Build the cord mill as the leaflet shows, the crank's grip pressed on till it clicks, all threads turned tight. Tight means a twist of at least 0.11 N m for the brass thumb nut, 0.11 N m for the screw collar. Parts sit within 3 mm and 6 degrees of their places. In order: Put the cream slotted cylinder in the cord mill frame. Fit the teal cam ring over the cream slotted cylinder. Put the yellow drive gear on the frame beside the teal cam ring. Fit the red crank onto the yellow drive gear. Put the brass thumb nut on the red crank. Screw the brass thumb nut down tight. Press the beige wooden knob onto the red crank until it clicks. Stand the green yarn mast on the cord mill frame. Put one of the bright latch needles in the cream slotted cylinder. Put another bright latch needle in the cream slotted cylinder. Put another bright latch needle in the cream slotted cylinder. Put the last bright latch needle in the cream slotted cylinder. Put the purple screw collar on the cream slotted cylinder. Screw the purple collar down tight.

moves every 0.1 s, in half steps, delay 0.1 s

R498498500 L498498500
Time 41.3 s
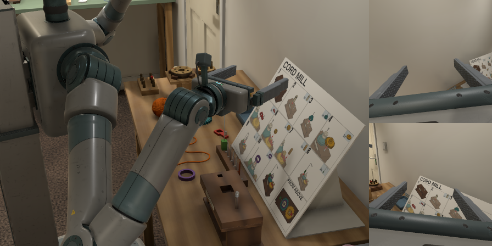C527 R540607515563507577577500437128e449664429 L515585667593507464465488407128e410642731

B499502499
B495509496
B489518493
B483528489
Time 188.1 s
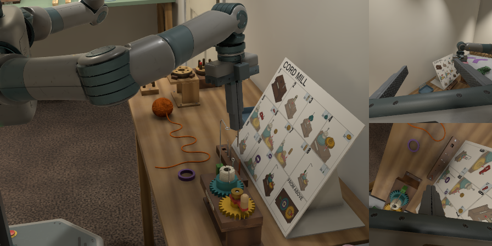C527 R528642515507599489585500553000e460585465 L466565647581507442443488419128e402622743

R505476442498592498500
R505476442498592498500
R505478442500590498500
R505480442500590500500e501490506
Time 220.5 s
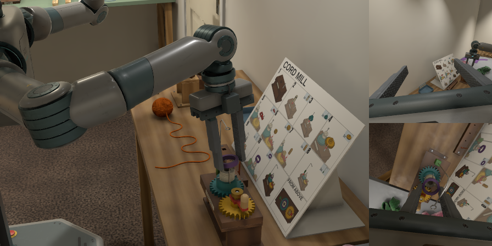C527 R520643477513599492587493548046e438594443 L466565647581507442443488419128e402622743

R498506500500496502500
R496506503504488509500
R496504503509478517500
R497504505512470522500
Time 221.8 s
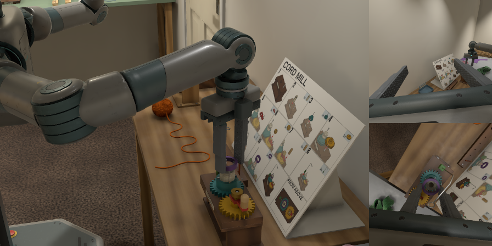C527 R520645477500600500577500564046e443594446 L466565647581507442443488419128e402622743

R498524502
R498520500
R498514500
hold
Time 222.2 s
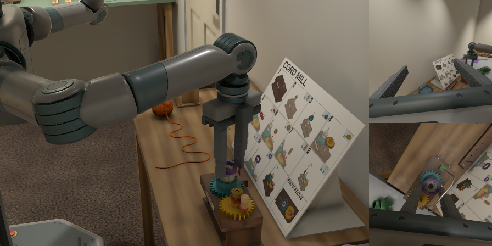C527 R520648477499600500576501565046e443594446 L466565647581507442443488419128e402622743

R498500500
hold
hold
R496500499500546500500
R491500498500594500500
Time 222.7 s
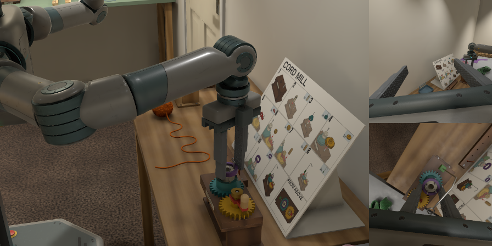C527 R520649477499600500576501565046e443594446 L466565647581507442443488419128e402622743

R489500498502632500500
R487500498502646500500e491498494
R488500500502652500500e491496494
R488500502500652500500e489494494
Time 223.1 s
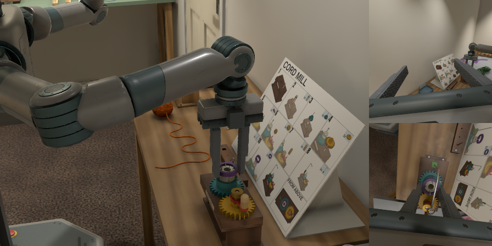C527 R519649477499600501599500514046e442595445 L466565647581507442443488419128e402622743

R489500504500652500500e493498495
R489500508500652500500e498498498
R491500508502624500500e498498498
R495500505502578500500
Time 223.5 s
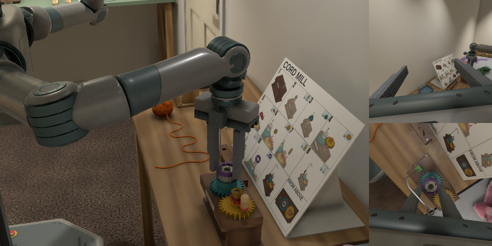C527 R518649477500600501577500436046e440594444 L466565647581507442443488419128e402622743

hold
R498500500500512500500
hold
hold
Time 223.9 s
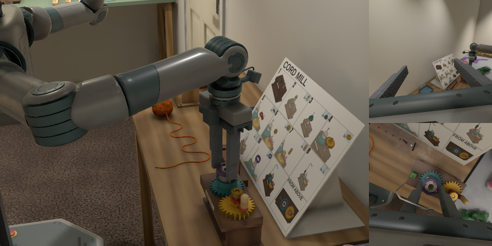C527 R517649478501600501551500414046e439594443 L466565647581507442443488419128e402622743

hold
R500500498500452500510
R503500495500406500508
R505500495500368500500
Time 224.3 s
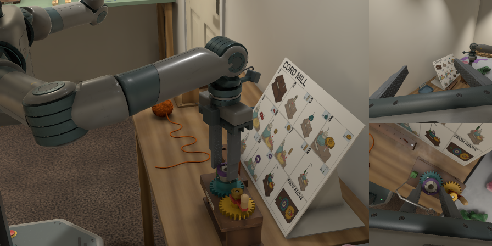C527 R517649478500600501559500419055e439594443 L466565647581507442443488419128e402622743

R507498497500354500500
R508496499500350500500e512498510
R508496499500348500500e512496510
R508496500500348500500e514496512
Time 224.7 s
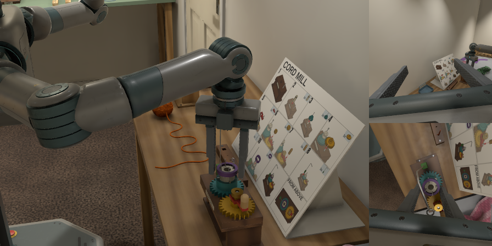C527 R519650477500600501599501484054e441595444 L466565647581507442443488419128e402622743

R507498503500350500500e512498510
R505498503500378500500
R503498504500422500500
hold
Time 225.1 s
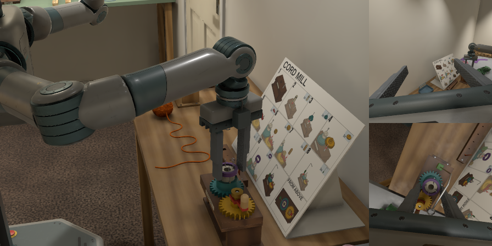C527 R520649477499600501582500557054e442594445 L466565647581507442443488419128e402622743

hold
hold
hold
R498498500500506500485
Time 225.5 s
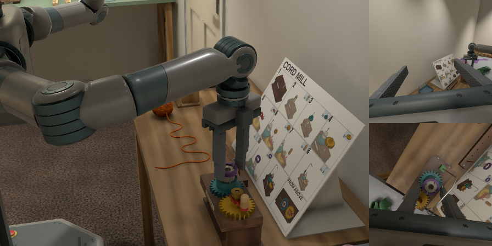C527 R520649477499600501576501565054e443594446 L466565647581507442443488419128e402622743

R496498499500518500500
R494498499500558500500
R491498498500600500500
R489498498500634500500
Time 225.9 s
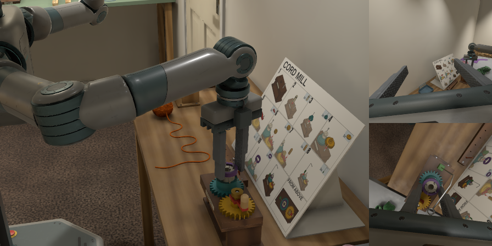C527 R520649477499600501586501552045e442594446 L466565647581507442443488419128e402622743

R488498500500648500500e491500494
R486498503500650500500e493496495
R487498505500648500500e489492494
R489498506500648500500
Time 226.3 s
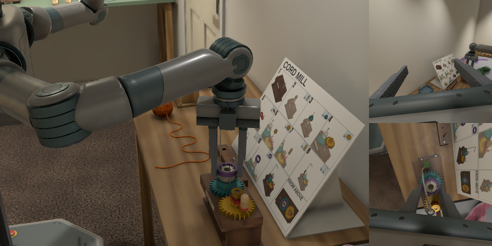C527 R518649477500600501597501476045e441595444 L466565647581507442443488419128e402622743

R489498508500644500500
R493498505500612500500
R495498505
hold
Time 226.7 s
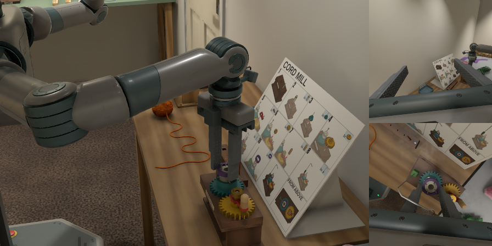C527 R517649478500600501557500418045e440594444 L466565647581507442443488419128e402622743

hold
hold
R498498500502502500500
hold
hold
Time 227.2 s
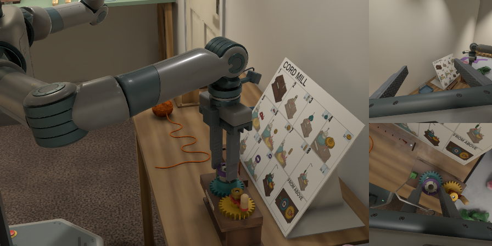C527 R517649478501600501551500414045e439594443 L466565647581507442443488419128e402622743

R500498498500454500510
R502498498500408498509
R505496495500368498500e509498506
R507496497500354498500
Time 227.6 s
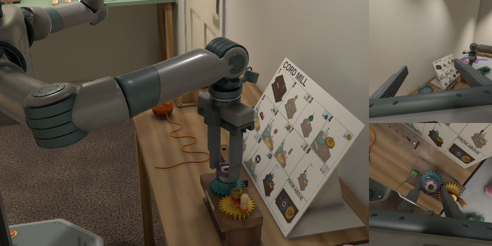C527 R517650478500600501565501424054e440595443 L466565647581507442443488419128e402622743

R507496497498350500500
R508496499498350500500
R508496500498348500500
R507498505500348500500e514498512
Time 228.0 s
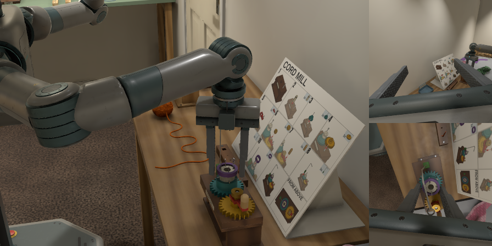C527 R519649477500600501600500495054e441595444 L466565647581507442443488419128e402622743

R505498505500376500500
R503498504500422500500
hold
R498496500
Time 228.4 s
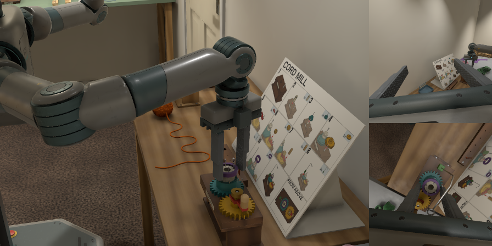C527 R520649477499600501579500561054e442595445 L466565647581507442443488419128e402622743

hold
hold
R498498500500506500485
R496498501500518500500
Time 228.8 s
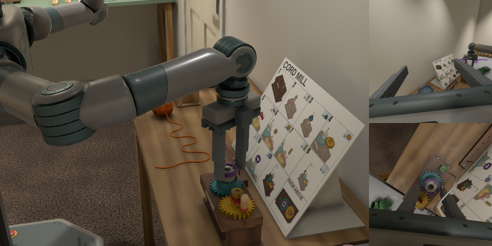C527 R520649477499600500576500565054e442595446 L466565647581507442443488419128e402622743

R494498499500558500500
R491498498500600500500
R489498498500634500494e493498495
R487498498500648500500e493496495
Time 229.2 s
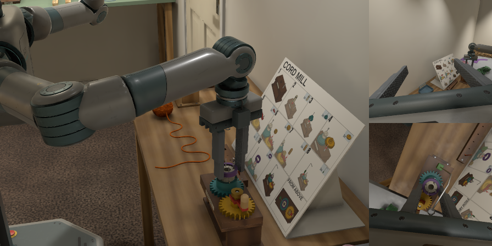C527 R520649477499600501589500545045e442595445 L466565647581507442443488419128e402622743

R488498502500650500500e489494494
R489498504500648500500
R489498506500648500500
R489498508502644500500
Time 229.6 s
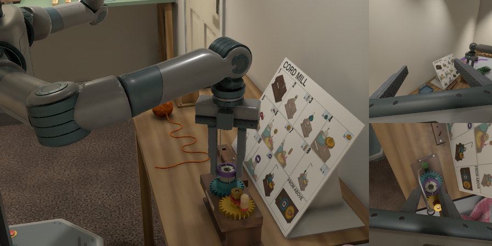C527 R518649477500600501594500466045e440594444 L466565647581507442443488419128e402622743

R491498506502612500500
hold
R496498503500528500500
hold
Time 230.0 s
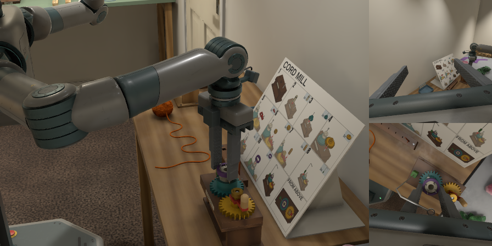C527 R517649478501600501554501416045e439595443 L466565647581507442443488419128e402622743

hold
hold
R500498498500454500510
R501498496500408500509e505494505
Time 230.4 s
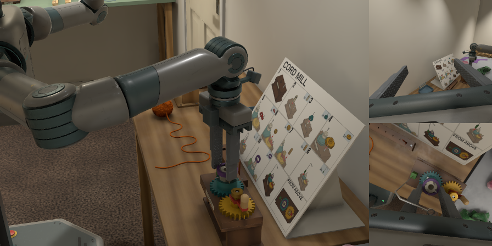C527 R517649478501600501551500414045e439595443 L466565647581507442443488419128e402622743

R505498495500370500500
R506498497500356500500
R508498499500350500500
R508498500500348500500
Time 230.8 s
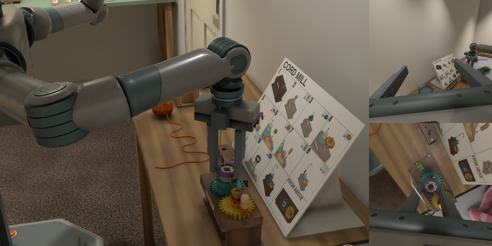C527 R518649477500600501593501464054e440594444 L466565647581507442443488419128e402622743

R508496500500348498500e516498511
R507498503500348498500e516498511
R505496503500378498500
R502498502498422500500
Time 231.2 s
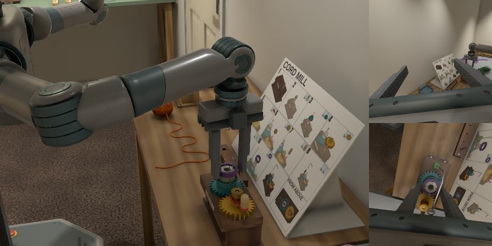C527 R520649477499600501589500545054e442595445 L466565647581507442443488419128e402622743

hold
hold
hold
hold
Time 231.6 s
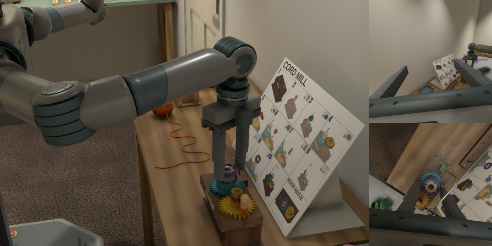C527 R520649477499600500576501565054e443595446 L466565647581507442443488419128e402622743

R496496503500506500485
R496496501500518500500
R494498499500558500500
R491498498502600500500
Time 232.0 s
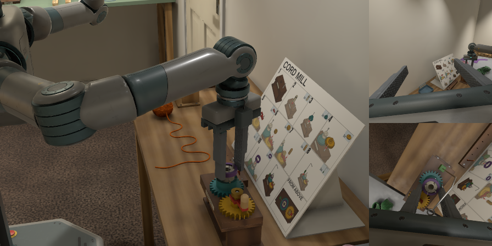C527 R520649477499600500579501561046e443595446 L466565647581507442443488419128e402622743

R489498498502632498500e488498492
R488498500502648500500e491496494
R486498503500650500500e489492494
R487498505500650500500
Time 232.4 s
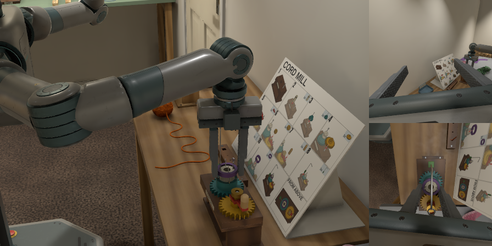C527 R519649477500600501600500496046e441595444 L466565647581507442443488419128e402622743

R489498506500648500500
R489498508502644500500
R493498505502610500500
R495498505500566500500
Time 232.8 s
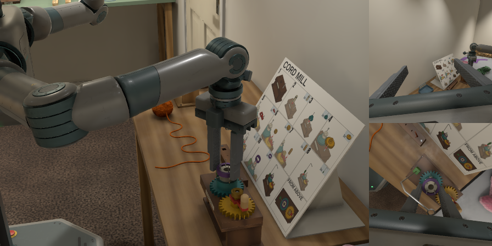C527 R517650478501600501567500425046e439594443 L466565647581507442443488419128e402622743

hold
R498498502500510500500
hold
hold
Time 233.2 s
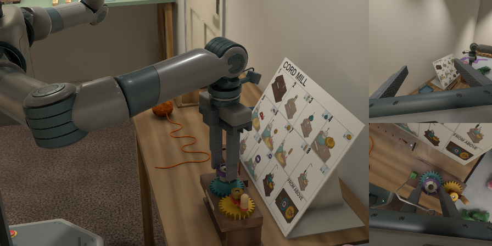C527 R517650478501600501551500414046e439594443 L466565647581507442443488419128e402622743

hold
R500498498500454500510
R501496496500408500508
R505496495500368500500e505498505
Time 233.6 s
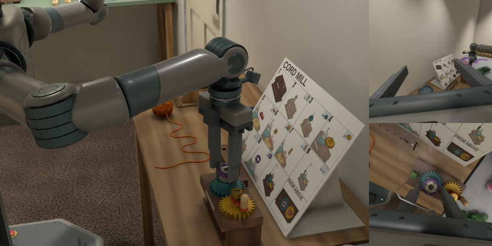C527 R517650478500600501559501419055e439595443 L466565647581507442443488419128e402622743

R505496495500354498500
R507498497500350498500
R508498499500350500500
R509498502500348500500e514498512
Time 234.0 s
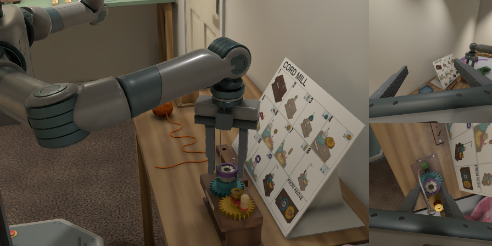C527 R518649477500600501599500484054e440595444 L466565647581507442443488419128e402622743

R509498504498348500500e517498513
R505496505500376500500e512498510
R502496502500422500500
hold
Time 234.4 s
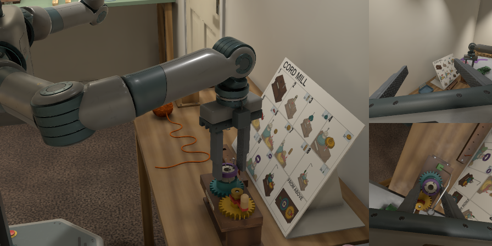C527 R520649477499600501582500557054e442595445 L466565647581507442443488419128e402622743

R498498500
hold
hold
R498498500500506498485
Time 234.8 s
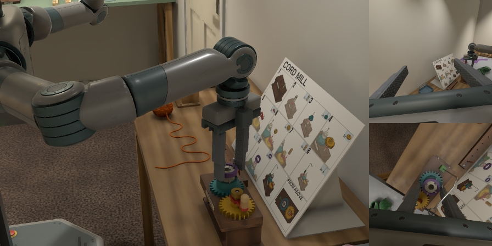C527 R520649477499600501576500565054e442595446 L466565647581507442443488419128e402622743

R496498501500518498500
R494498499500558500500
R491498498500600500500
R489498498500634500500e495498497
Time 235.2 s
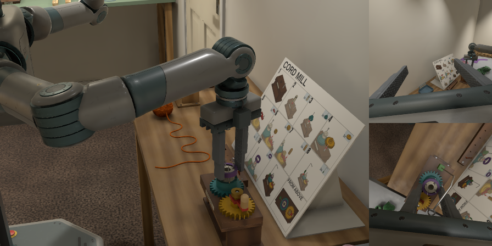C527 R520650477499600501586500552046e442595445 L466565647581507442443488419128e402622743

R487498498500648500500e493496495
R486498501500650500504e493496495
R486498503500648500500e493498495
R487498507500648500500e498496498
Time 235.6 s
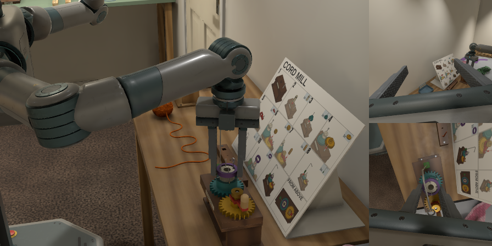C527 R518650477500600501597500476046e440595444 L466565647581507442443488419128e402622743

R489498508500644502500e498494500
R491498506500612502500
hold
R494498503500528500500
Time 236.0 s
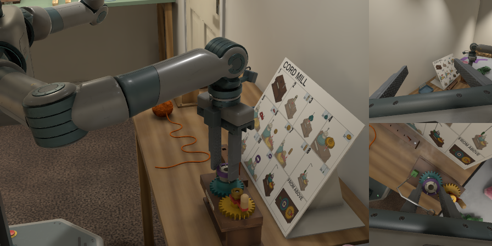C527 R517650478501600501557500418046e439594443 L466565647581507442443488419128e402622743

hold
hold
hold
hold
R500498498500454502510
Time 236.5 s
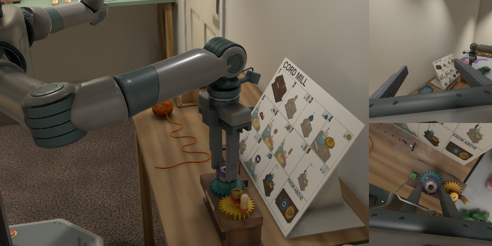C527 R517650478501600501550500414046e439594443 L466565647581507442443488419128e402622743

R501498496500408502508
R505496495500368500500
R507498495500354500500e514500510
R508496499500350500500e512498510
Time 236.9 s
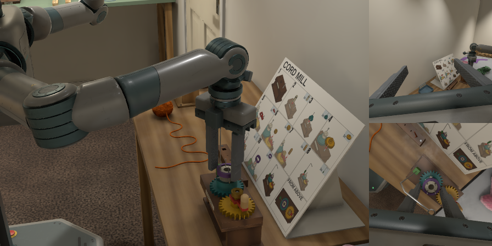C527 R517650477500600501578500438054e440595443 L466565647581507442443488419128e402622743

R508498500500350500500e514496512
R509496502500350500500e514498512
R509498502500350500500e514500512
R505498503500376500500
